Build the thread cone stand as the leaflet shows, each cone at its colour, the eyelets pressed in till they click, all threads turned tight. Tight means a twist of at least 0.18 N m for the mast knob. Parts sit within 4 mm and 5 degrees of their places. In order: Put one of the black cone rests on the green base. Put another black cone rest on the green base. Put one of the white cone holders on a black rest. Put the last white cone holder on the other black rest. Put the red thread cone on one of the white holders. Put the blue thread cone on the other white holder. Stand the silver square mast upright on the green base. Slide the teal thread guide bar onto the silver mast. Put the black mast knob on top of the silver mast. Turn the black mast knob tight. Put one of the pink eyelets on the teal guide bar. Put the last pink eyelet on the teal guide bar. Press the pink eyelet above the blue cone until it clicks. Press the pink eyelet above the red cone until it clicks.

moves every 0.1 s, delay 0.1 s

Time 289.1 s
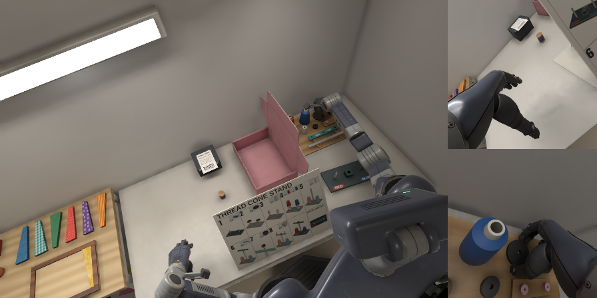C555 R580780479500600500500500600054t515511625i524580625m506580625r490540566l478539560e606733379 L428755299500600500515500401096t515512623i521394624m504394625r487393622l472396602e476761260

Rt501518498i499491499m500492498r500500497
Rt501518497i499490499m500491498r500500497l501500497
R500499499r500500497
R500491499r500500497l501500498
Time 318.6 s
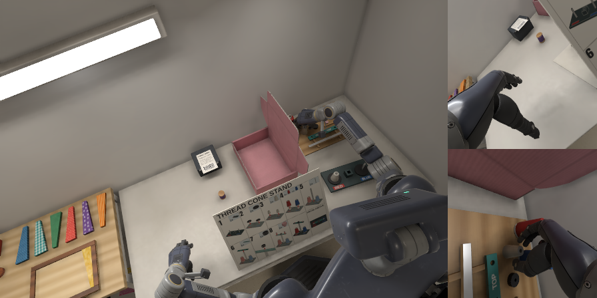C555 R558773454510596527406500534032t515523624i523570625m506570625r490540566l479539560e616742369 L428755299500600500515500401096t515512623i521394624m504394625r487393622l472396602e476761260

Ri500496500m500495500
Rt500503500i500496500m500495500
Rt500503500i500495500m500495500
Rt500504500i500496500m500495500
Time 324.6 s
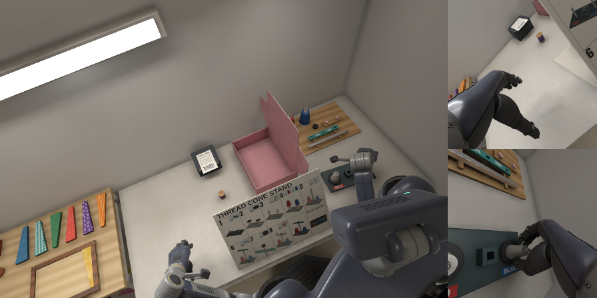C555 R610772393526596490537500593026t515525624i524567625m506566625r490543556l478542551e594768311 L428755299500600500515500401096t515512623i521394624m504394625r487393622l472396602e476761260

Rr500498507l501498505
Rl500500503
Rr500500503l500500503
Rr500500502l500500502
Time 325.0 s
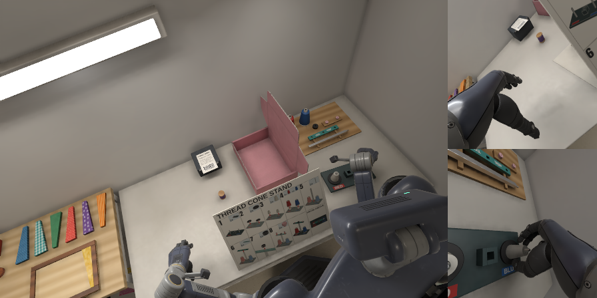C555 R610772393526596490537500593036t515521624i524572625m506573625r490540563l478540556e594768311 L428755299500600500515500401096t515512623i521394624m504394625r487393622l472396602e476761260

Rr500500502
Rl500500501
Rr500500502l500500501
Rr500500501
hold
R500498499l501499501
R500491500
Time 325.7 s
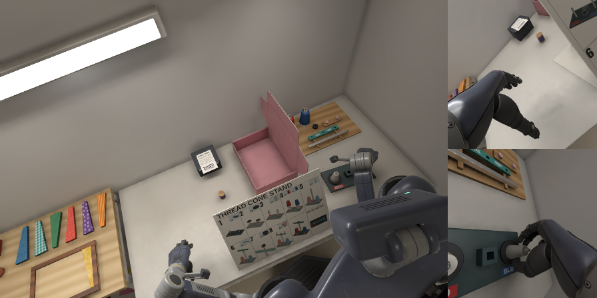C555 R610772393526596490537500593036t515521624i524572625m506573625r490540566l478540558e594768311 L428755299500600500515500401096t515512623i521394624m504394625r487393622l472396602e476761260

R499482503500499500500t500495501i500505501m500505500
R493478512500495502500t500491501i500510501m500509500
R486478522500490503500i500508500
R480484532500485504500t500495500e544488538
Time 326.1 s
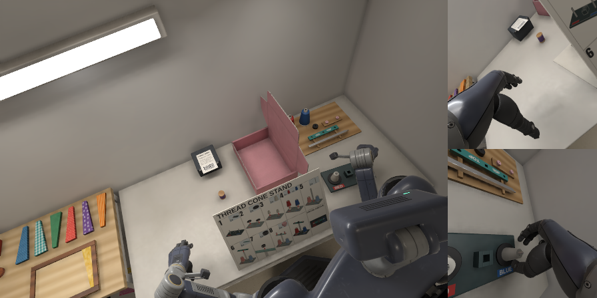C555 R608766395525596491534500594045t515517625i524577626m506577626r490540566l479539559e603768320 L428755298500600500515500401096t515512623i521394624m504394625r487393622l472396602e476761260

R475490538500483505500
R474492541500482505500
R473492542500481505500
R473492541500481505500
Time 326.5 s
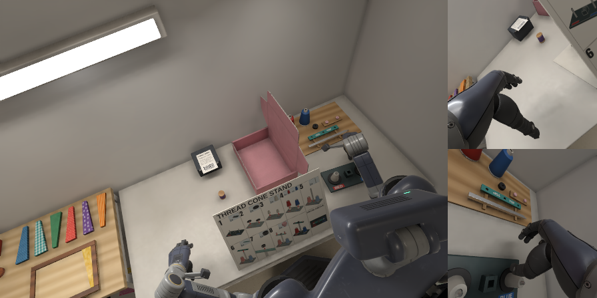C555 R595761409522598495510503599054t515512625i524581625m506582625r490540566l479539559e615762339 L428755299500600500515500401096t515512623i521394624m504394625r487393622l472396602e476761260

R473493541501482505500
R474493542501482505500e508481531
R474493542501482505500
R474493542501481505500
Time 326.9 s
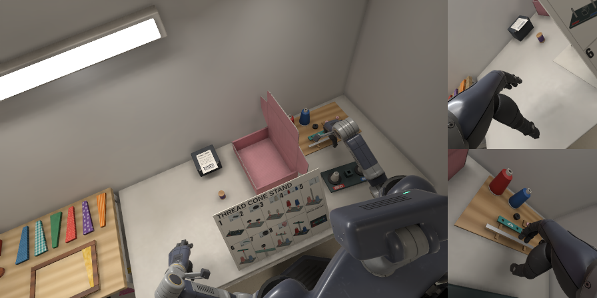C555 R578757427516599498479505598054t515512625i524581625m506582625r490540566l479539559e616752358 L428755299500600500515500401096t515512623i521394624m504394625r487393622l472396602e476761260

R473493542501481505500
R473493542501482505500
R474493542501482505500
R474493542501481505500
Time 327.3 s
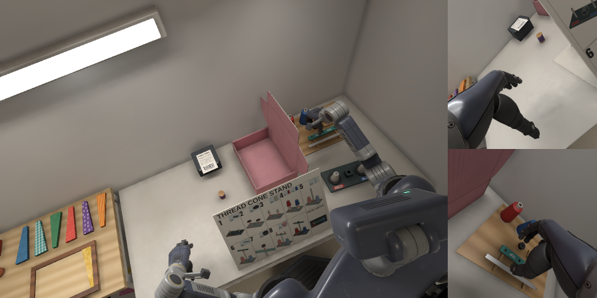C555 R564754440510599500456504589054t515512625i524581625m506582625r490540566l479539559e613745368 L428755299500600500515500401096t515512623i521394624m504394625r487393622l472396602e476761260

R475493542501481505500
R476493540501483505500
R477495537501484504500
R483499528501488503500
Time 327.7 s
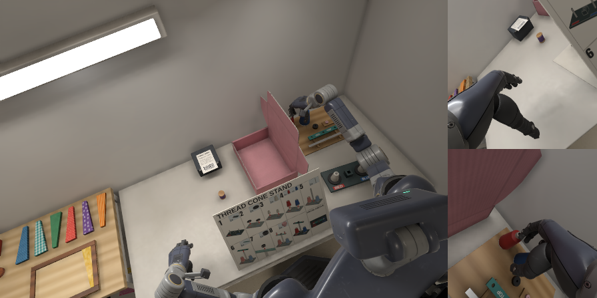C555 R549751456503600500433502574054t515512625i524581625m506582625r490540566l479539559e604732380 L428755299500600500515500401096t515512623i521394624m504394625r487393622l472396602e476761260

R490502517501493502500
R497503507501497501500
R501501501501499501500
hold
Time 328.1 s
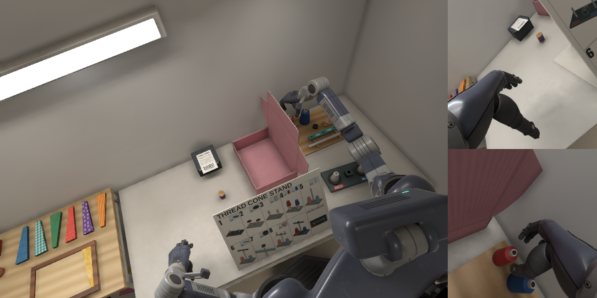C555 R541751463500600500424500565054t515512625i524581625m506582625r490540566l479539559e598725385 L428755299500600500515500401096t515512623i521394624m504394625r487393622l472396602e476761260

R501500499
hold
hold
R500507499e502500500
R500515499
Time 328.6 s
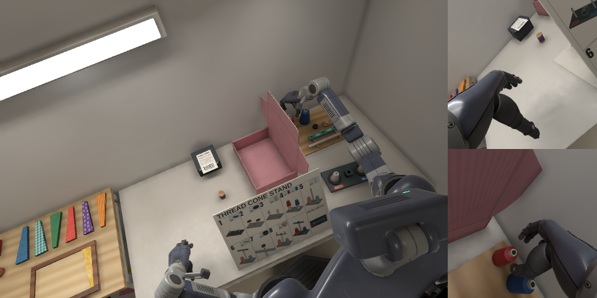C555 R541751463500600500424500565054t515512625i524581625m506582625r490540566l479539559e598725384 L428755299500600500515500401096t515512623i521394624m504394625r487393622l472396602e476761260

R500522499500500499500
R500525500t500506500i500496500m500496500
R500523499i500495500m500495500
R500518499t500506500i500495500m500495500
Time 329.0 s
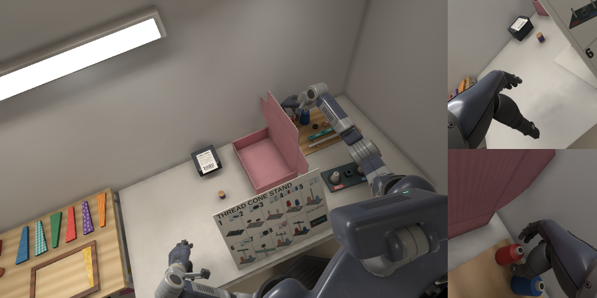C555 R541760464501600500424500565053t515513625i524581625m506581626r490540566l479539559e598728383 L428755299500600500515500401096t515512623i521394624m504394625r487393622l472396602e476761260

R500510499t500505500i500495500m500495500
Rt500504500i500495500m500495500
Rt500504500i500495500m500495500
Rt500505500i500495500m500495500
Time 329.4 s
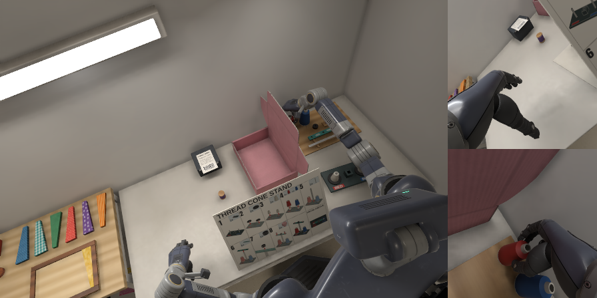C555 R541765464501600500424500565039t515520625i524574625m506574626r490540566l479539559e598730382 L428755299500600500515500401096t515512623i521394624m504394625r487393622l472396602e476761260

Rt500500499i499500500m500497500
Rt500506499i499497500m500498499r500500499
Rt501512497i499495499m500496498r500500497l500500498
Rt501514497i499494499m500495498l501500497
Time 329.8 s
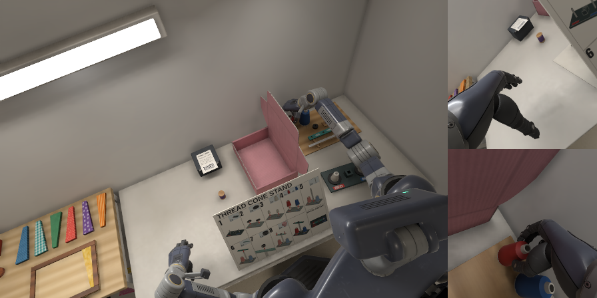C555 R541765464501600500424500565037t515520625i524572626m506571626r490540566l479539559e598730382 L428755299500600500515500401096t515512623i521394624m504394625r487393622l472396602e476761260

Rr500500497
Rt501513497i499492498m500493498r500500497l501501497
R500498499r500500497
R500491499t501514497r500500497l500500498
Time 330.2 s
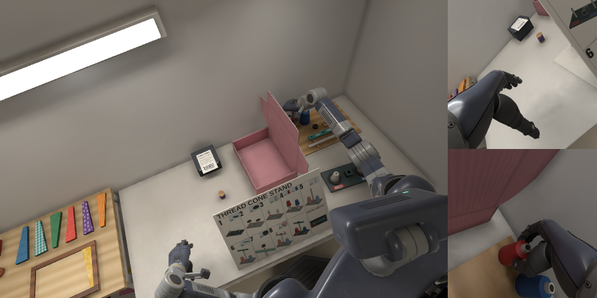C555 R541765464501600500424500565035t515522624i524572626m506571625r490540562l479540555e598730382 L428755299500600500515500401096t515512623i521394624m504394625r487393622l472396602e476761260

R500480498r500500497l500500498
R501467498t501515497l500500498
R502459495r500501497l500501498
R505459482
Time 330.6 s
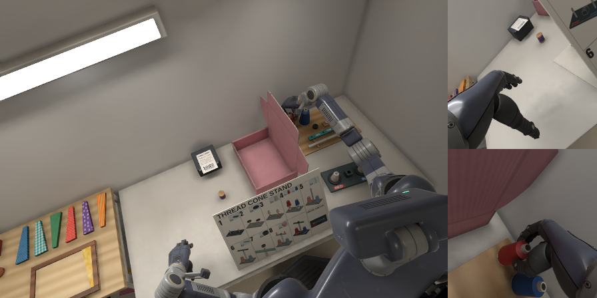C555 R541755463500600500424500564034t515522624i524571625m506571625r490540559l479540553e598726384 L428755299500600500515500401096t515512623i521394624m504394625r487393622l472396602e476761260

R508467468
R511482457m500493498r499501499l500501499e522517483
R513494451
R514499448
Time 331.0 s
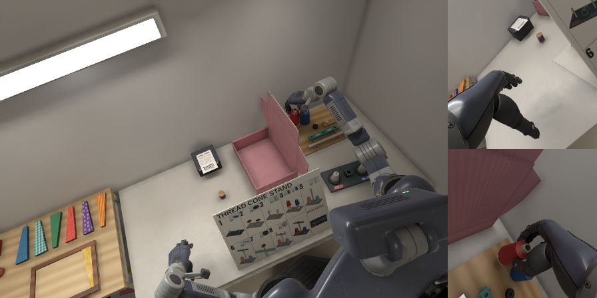C555 R546744453500600501424500565034t515522624i524571625m506571625r490541557l479541552e605730381 L428755299500600500515500401096t515512623i521394624m504394625r487393622l472396602e476761260

R513500448r500502499
R513501448
R513501448
R513500448
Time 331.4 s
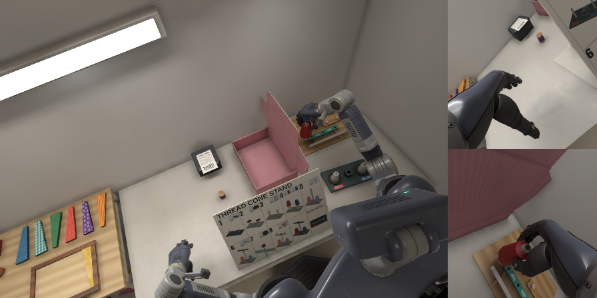C555 R557744432500600501424500565034t515522624i524571625m506571625r490543556l478541551e614742370 L428755299500600500515500401096t515512623i521394624m504394625r487393622l472396602e476761260

R513500448e507519470
R513501448e505518469
R513501448e501518469
R513500448e504515469
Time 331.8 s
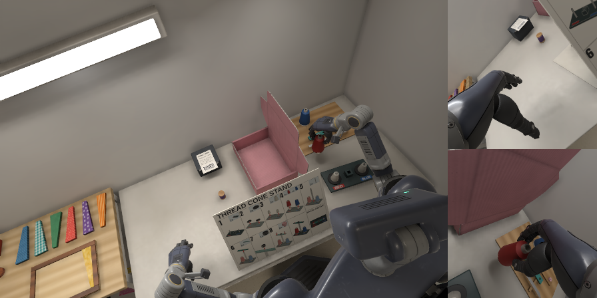C555 R568744409500600501424499565034t515522624i524571625m506571625r490543556l478541551e620753354 L428755299500600500515500401096t515512623i521394624m504394625r487393622l472396602e476761260

R513500449e512509466
R512500453e516505467
R510501459499499501500e512504468
R507504471e503506474
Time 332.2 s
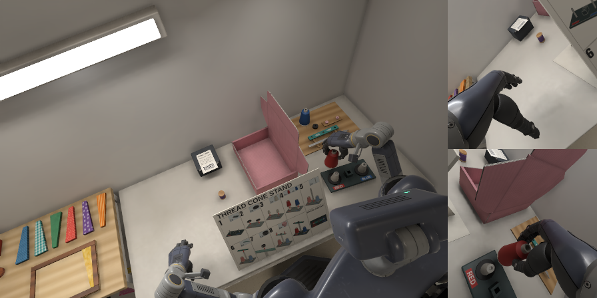C555 R576744392501600501424500565034t515522624i524571625m506571625r490543556l478541551e626756344 L428755299500600500515500401096t515512623i521394624m504394625r487393622l472396602e476761260

R504507483
R501505493
hold
R500500499
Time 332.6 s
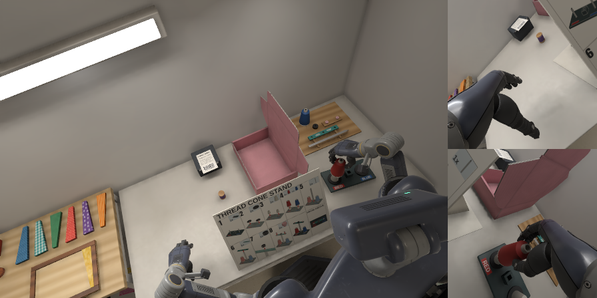C555 R580746384500600501423499564034t515522624i524571625m506571625r490543556l478541551e626758336 L428755299500600500515500401096t515512623i521394624m504394625r487393622l472396602e476761260

hold
R501500499
R502503499
R503507500
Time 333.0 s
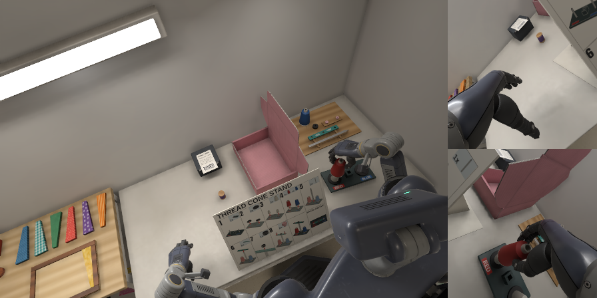C555 R580746384500600500423500564034t515522624i524571625m506571625r490543556l478541551e626758335 L428755299500600500515500401096t515512623i521394624m504394625r487393622l472396602e476761260

R502510500
R501512499
R500518499
R500525499
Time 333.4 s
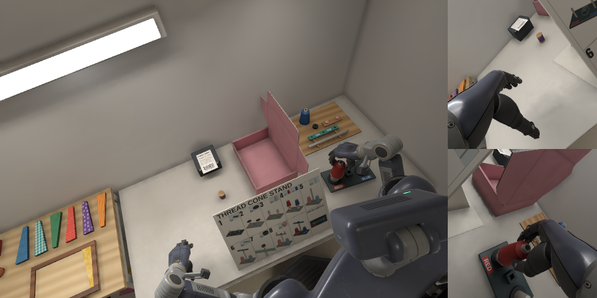C555 R580752385500600500423500564034t515522624i524571625m506571625r490543556l478541551e623761331 L428755299500600500515500401096t515512623i521394624m504394625r487393622l472396602e476761260

R500525499
R500520499t501511498i500494499m500495499e467509488
R501511499t500504500i500498500m500498500e478505496
R501503499t500499500i500501500m500501500e492502501
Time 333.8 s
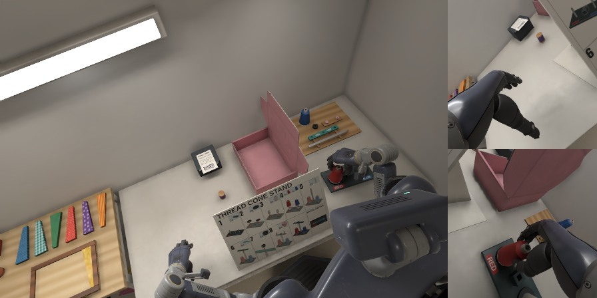C555 R580761385499600500423500564035t515522624i524571625m506571625r490543556l478541551e610766320 L428755299500600500515500401096t515512623i521394624m504394625r487393622l472396602e476761260

Rt500498500i499502500m500502500e499500502
Rt500497500i499503500m500503500
Rt500496500i500504500m500504500
Rt500494500i500507500m500507500r500498504l500500503
